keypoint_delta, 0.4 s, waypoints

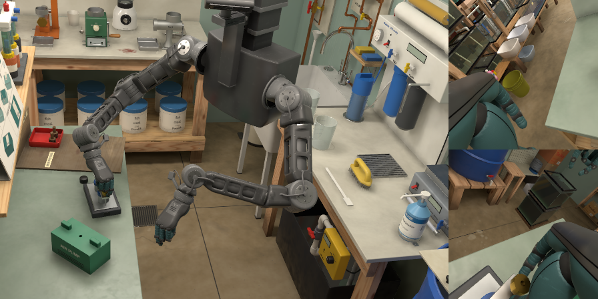R -300 1237 1546, -1 100 1, 67 1 -74, 14, tips 15 27 124, 16 67 125, 7 45 63, -10 43 56. L -50 1154 1233, 0 100 -1, 54 1 84, 16, tips 15 -25 124, 15 -69 126, 7 -43 74, -10 -40 66. Base. Camera 1342, 6 54 84, 99 -12 0

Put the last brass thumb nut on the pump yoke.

R500498501494501474507500524t500500500i501495499m500500500r500500500 L500500500497500497502500504t500500500i500500500m499500500r500500500 B500500500
